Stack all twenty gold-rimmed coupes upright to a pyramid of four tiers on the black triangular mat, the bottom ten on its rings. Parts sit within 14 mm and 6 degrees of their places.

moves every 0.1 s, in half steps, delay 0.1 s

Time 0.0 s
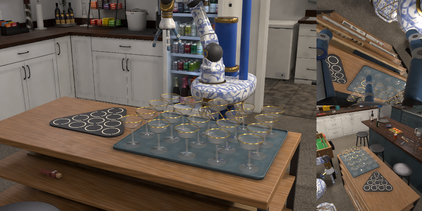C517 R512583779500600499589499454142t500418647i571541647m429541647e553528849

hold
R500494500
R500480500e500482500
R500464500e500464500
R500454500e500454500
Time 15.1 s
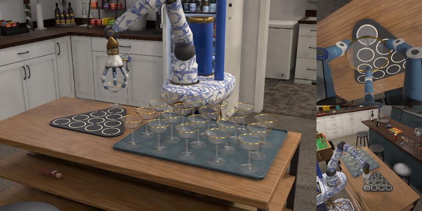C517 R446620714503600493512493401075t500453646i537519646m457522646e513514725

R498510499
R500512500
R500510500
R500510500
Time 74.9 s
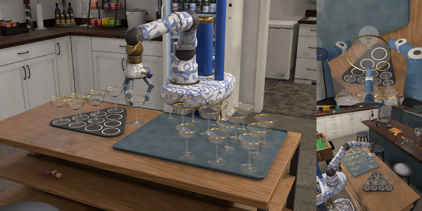C517 R470613635500600500402500480077t500454646i540523647m460523646e528543690

R403486543500512500500e438510504
R400486545500512500500e433512507
R400494545499510502500
R402504547499510502500
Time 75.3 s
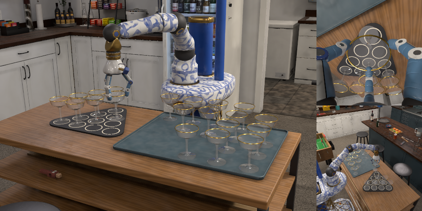C517 R448610644501600500401501488077t500454646i540523647m460523646e513545691

R409518543500510500500
R421534538500510500500
R441542530499508502500
R465540519499506502500
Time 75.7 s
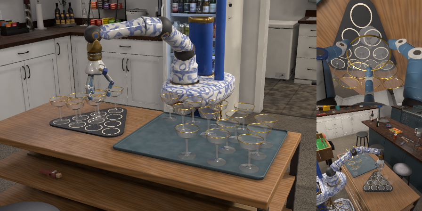C517 R430616653501600500400501495077t500454646i540523647m460523646e500551693

R482528509
R493512502500502500500
R500502500
hold
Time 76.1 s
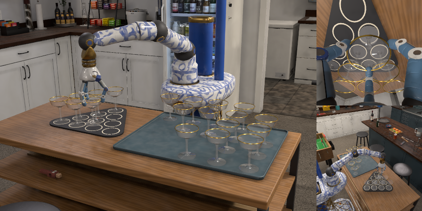C517 R426621655501600500400501498077t500454646i540523647m460523646e498553693

hold
R500500500
R499506502
R499510502
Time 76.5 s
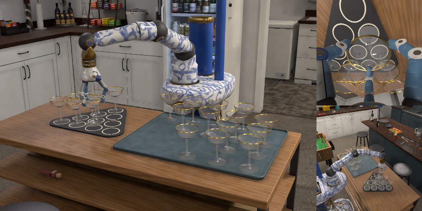C517 R426621655500600500400500498077t500454646i540523647m460523646e498553693

R500510500
R500510500
R502510501i487491498m514494498
R502510501
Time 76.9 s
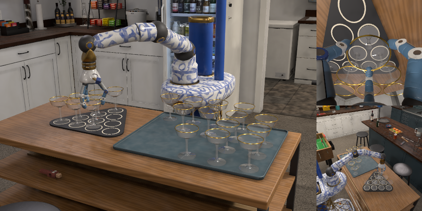C517 R426624655500600500400500498077t500454646i540523647m460523646e498554693

R500508500
R500506500
R500504500
Ri486493497m512492498
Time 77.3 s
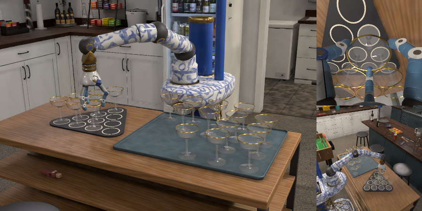C517 R426626655500600500400500498077t500454646i541523647m460524647e498554693

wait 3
Rt500507499i490494499m510495499
Rt500502500i497498500m503498500
R500500500t500499500i501500500m499500500
Rt500499500i501501500m499501500
Rt500499500i501501500m499501500
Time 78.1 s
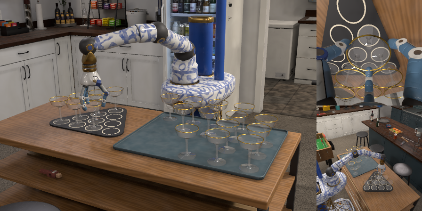C517 R426626655500600500400500498082t500451647i542524647m458524647e498554693

Rt500498500i502501500m498501500
Rt500495500i504502500m496503500
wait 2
Ri501501500
R499496502
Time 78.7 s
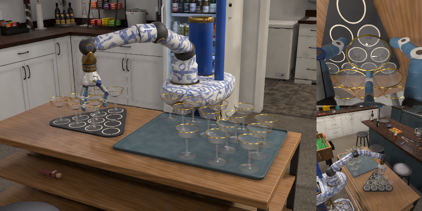C517 R426626655500600500400500498090t500447646i546526647m454526647e498554693

R499480502e504500499
R503460499500498500500
R512450489499488502500t500501500
R519448479499478502500
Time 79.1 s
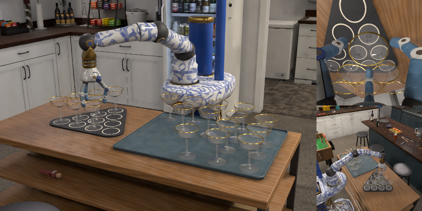C517 R427619654500600500400500494090t500447646i546526647m454526647e499552693

R532456464499468502500
R542466452499464502500
R550480446499462502500
R553492445499462502500
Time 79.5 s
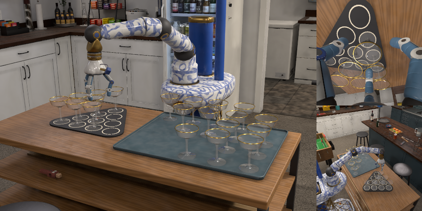C517 R436611645498600499405498469090t500447647i546526647m454526647e503549693

R551502444499462502500
R551508443499462502500
R551514443497462501500
R549516444497462501500
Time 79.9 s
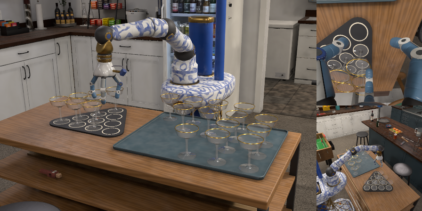C517 R447613632497600497418496443090t500447647i546526647m454526647e508551690

R551516444497462501500
R551516444499462502500
R551516444499462502500e512530483
R548516446497464501500e509532484
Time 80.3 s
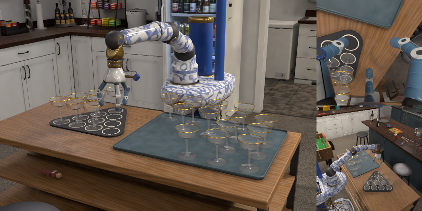C517 R458616620496600496437494422090t500447647i546526647m454526647e511556687

R541514454497470501500
R531510466498476499500
R516506482498486499500
R504502495
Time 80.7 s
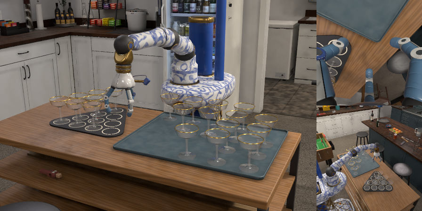C517 R464619613497600494452493412090t500447647i546526647m454526647e511561685

hold
hold
R500500500
B500504500
B500512500
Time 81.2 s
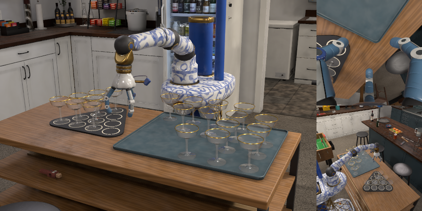C517 R464619613497600493452493412090t500447647i546526647m454526647e511560685

B500521500
B500528500
B500535500
B499541500
